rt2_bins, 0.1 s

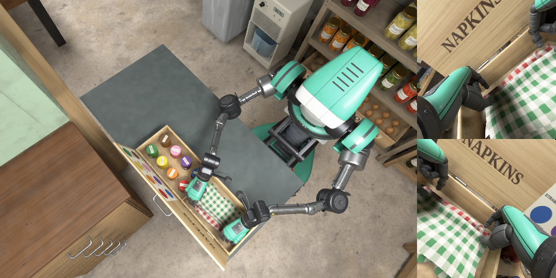R 780 -87 49, 17 16 -97, 96 19 20, 11, tips 15 28 124, 15 65 125, 6 43 74, -10 40 66, -22 39 59. L 781 93 49, 19 -3 -98, -97 12 -19, 10, tips 15 -29 124, 15 -65 125, 6 -43 74, -10 -41 65, -21 -39 59. Base. Camera 914 44 1264, -29 -24 -93, -73 68 5

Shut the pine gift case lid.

0 127 128 133 128 128 128 226 128 128 128 128 128 128 128 128 128 128 128 128 128 128 128 128 128 133 128 128 128 228 128 128 128 128 128 128 128 128 128 128 128 128 128 128 128 128 128 128
